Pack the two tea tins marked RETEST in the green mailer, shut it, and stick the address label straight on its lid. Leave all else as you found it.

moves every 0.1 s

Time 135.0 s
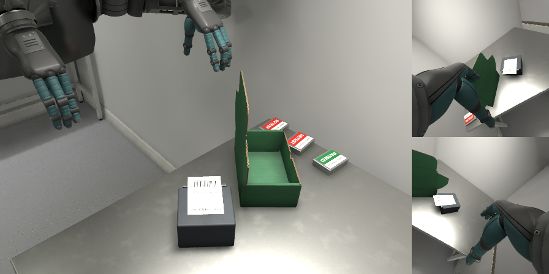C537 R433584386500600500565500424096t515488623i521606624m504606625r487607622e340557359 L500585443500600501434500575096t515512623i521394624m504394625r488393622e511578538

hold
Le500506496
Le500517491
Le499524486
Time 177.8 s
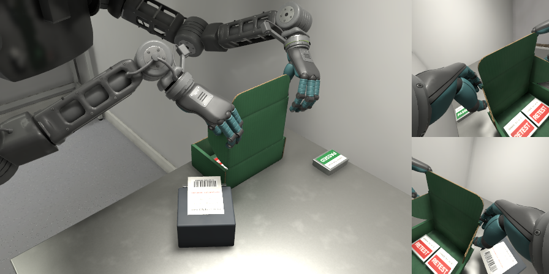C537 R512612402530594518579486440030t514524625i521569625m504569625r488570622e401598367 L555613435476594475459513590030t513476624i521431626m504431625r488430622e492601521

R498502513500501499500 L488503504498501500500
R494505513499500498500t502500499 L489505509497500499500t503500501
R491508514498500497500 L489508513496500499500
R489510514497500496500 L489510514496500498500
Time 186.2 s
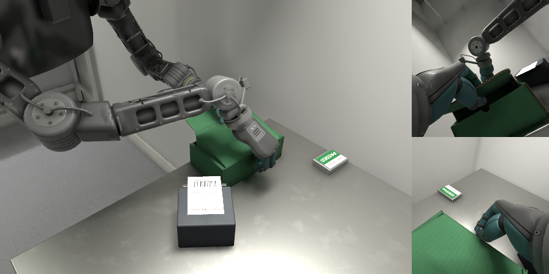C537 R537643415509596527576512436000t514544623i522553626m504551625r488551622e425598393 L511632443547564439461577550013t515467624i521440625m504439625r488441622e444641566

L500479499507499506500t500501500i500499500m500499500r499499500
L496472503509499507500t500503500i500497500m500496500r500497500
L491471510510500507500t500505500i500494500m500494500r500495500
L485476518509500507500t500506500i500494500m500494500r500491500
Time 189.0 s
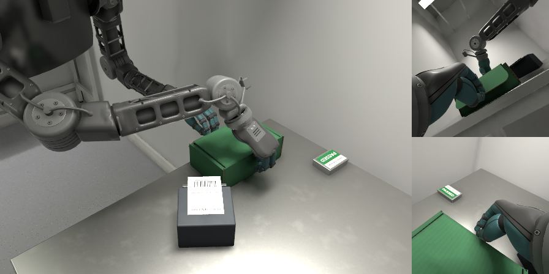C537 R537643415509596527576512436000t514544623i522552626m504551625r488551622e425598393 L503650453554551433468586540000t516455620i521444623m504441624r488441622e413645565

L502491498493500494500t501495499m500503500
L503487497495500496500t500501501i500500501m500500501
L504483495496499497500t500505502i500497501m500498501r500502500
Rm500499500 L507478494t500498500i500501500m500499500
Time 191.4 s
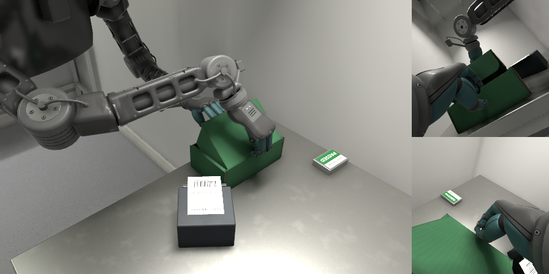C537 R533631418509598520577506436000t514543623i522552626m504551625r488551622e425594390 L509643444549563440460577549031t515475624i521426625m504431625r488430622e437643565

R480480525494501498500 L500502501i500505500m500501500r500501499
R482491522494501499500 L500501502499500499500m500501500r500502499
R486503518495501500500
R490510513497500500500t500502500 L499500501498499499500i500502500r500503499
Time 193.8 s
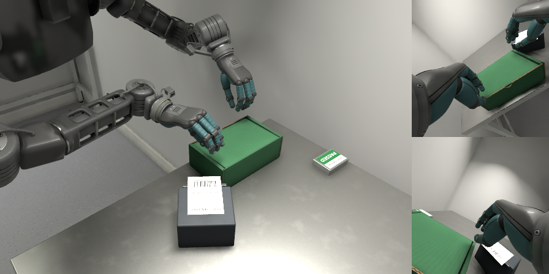C537 R506626409563571468553431450015t514531624i522562626m504561626r488562622e403600369 L524628458508599491438512578013t515466624i521439625m504438625r488438622e480617563

R492502492489500483500i499501499 L517499484505504505500i500500501m500501500
R492503491489500484500t501499500i499501499m500502499r500502500 L516499481503504503500t500501500i500499500
R493504492490501485500 L516499479503504502500t500501500i500501499
R494506493491503486500t500499500i500502500m500502500r500502500 L516498479503504502500t500500499
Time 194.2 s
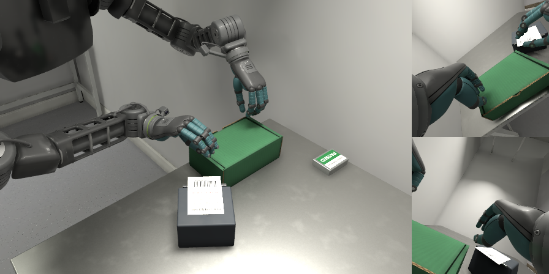C537 R503627406576549459534414461018t515530624i521563625m504564625r488564622e399603368 L531628450502600496442505582014t515468624i521439625m504438625r488438622e485615552

R495508494492505487500 L517499479502504502500t500501500
R495511496493507489500t500498500i500502500r500502500 L517499479502504502500t500499500r500501500
R495513497493509491500i500501500r500501500e510512515 L516499479502504502500t500494499i500502500m500501500
R496515498494511493500i500501500m500501500r500501500e511514518 L515499478502504502500t500501500i500499500m501500500
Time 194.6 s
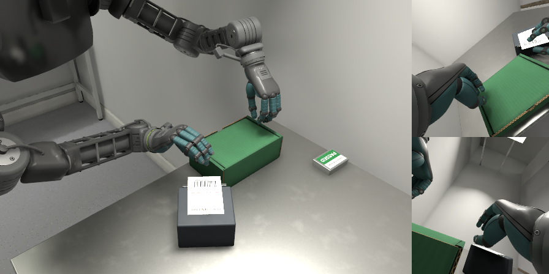C537 R501631403577532446517407468021t515528624i521565626m504565625r488566622e401608373 L538627441498600499447500585011t515465624i521440625m504439625r488438622e489611540

R497516498495512494500e507520521 L516499478502504502500t500501500i500499500m500501500
R496517499496513495500t500499500i500501500m500501500r500501500e503526525 L516499478502504502500t500501500i500500501
R496518499496513495500e501527527 L516499479502505502500t500500501
R496516499496512495500e501524526 L514499481502504501500i500501500
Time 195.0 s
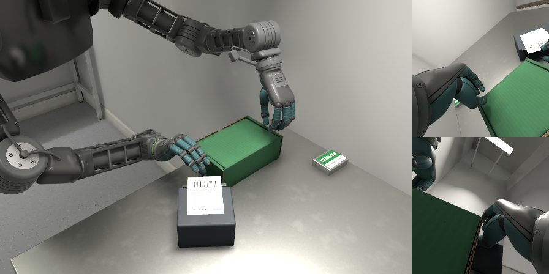C537 R499638402568522431504404473023t515528624i521566626m504566625r488567622e403618383 L545627433495600503453495588013t515467624i521439626m504439625r488439622e491605527

R498510499497507497500e500514516 L509499488
L503500496500501500500
L500501500
hold
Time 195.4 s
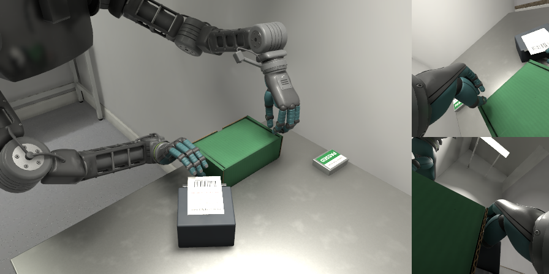C537 R498639402566520427501403474023t515528624i521566626m504566625r488567622e403622387 L546627431494600503455495589013t515467625i521440625m504439625r488439622e492602523

R500500498t501501500i500499500m500499500r500499500
R500500491t501505499i500496499m500498499e493503497
R500500483t500504500i500495500m500496500r500495500e488506496
R500499482t500502500i500498500m500499500e488505495
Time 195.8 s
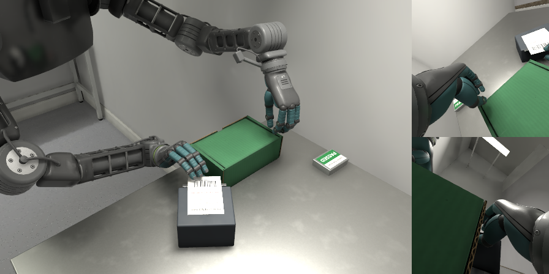C537 R498639397566520427501403474016t515531624i521562625m504563625r488564622e400623386 L546627431495600503454495589013t515467625i521440625m504439625r488439622e492602523

R500498485t500506499i500497499m500498500r500494500e491503495
R501498492500500500500t500503500i500495500m500495500r500494500
Rt500502501i500496501r500494500
R500500500t500501501i500497501m500495500r500494500
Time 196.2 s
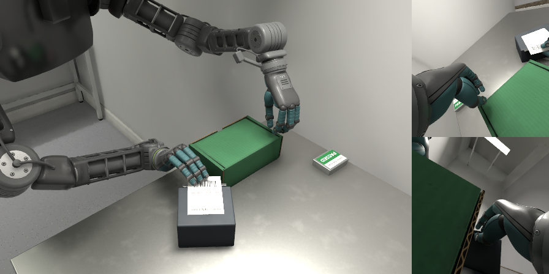C537 R499639394566520427501403474009t515534624i521558626m504559625r488557622e398623385 L546627431495600503454495589013t515467625i521440625m504439625r488439622e492602523

Rt500503501i500494500m500495500r500499500
Rt500505500i500493500m500495500r500500499
Rt500505500i500494499m500495500
R500499500t500506500m500499500
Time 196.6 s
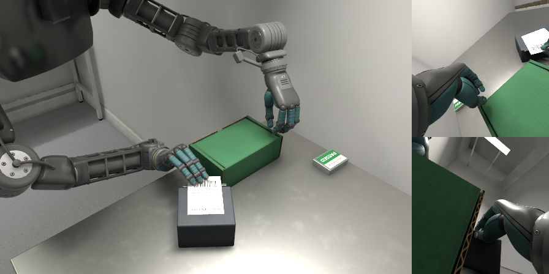C537 R499638394566520427501403474000t515538625i521551626m504554626r487557622e398623384 L546627431495600503454495589013t515467625i521440625m504439625r488439622e492602523

R500491498t500504499i499496499m500498499
R500482496t501510496i499494498m501497498r500499500
R500476495t501512495i499491497m501496498
R500474495t500507497i500494498m500499499
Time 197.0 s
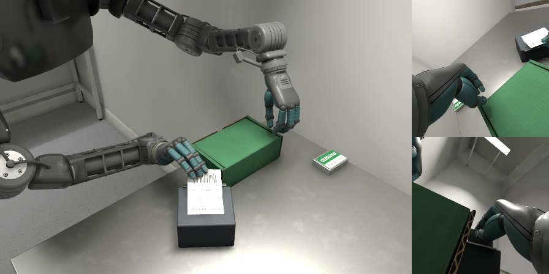C537 R498631393566520427501403474000t515540624i521551626m504552625r487556622e397621382 L546627431495600503454495589013t515467625i521440625m504439625r488439622e492602523

R501472496t500505498r500499500
R502473500500498500500t501507497m500498499e501489489
R504479508500495500500t501509497i499494498e502490492
R507486517500491500500r500499500e503494496
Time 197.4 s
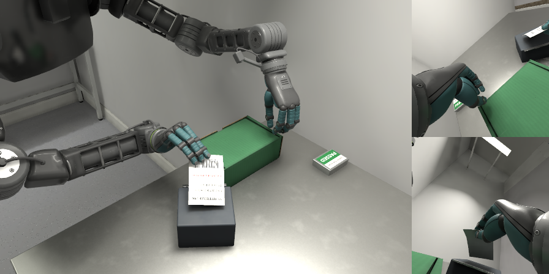C537 R500622394568520429502403474000t515540624i521550626m504552625r487555622e397617378 L546627431495600503454495589013t515467625i521440625m504439625r488439622e492602523

R510494527500488500500e504497501
R512499534500486499500t501510497e506499503
R513501537500484499500e507499505
R513502536500484500500e507499504
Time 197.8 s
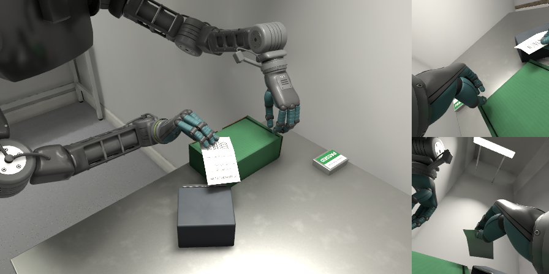C537 R505620409582520446507403475000t515539624i521550626m504553625r488554622e400617379 L546627431495600503454495589013t515467625i521440625m504439625r488439622e492602523

R513502536500484500500e507498504
R513502536500484500500e508498505
R513502536500484500500m500497499r500499500e509497505
R513502535500484500500
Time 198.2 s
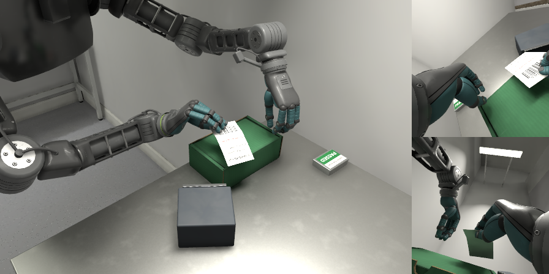C537 R511621425592520467513403477000t515539624i521550626m504552625r487554622e403616381 L546627431495600503454495589013t515467625i521440625m504439625r488439622e492602523

R514502536500484500500
R512501532500486500500
R507500520500491500500
hold
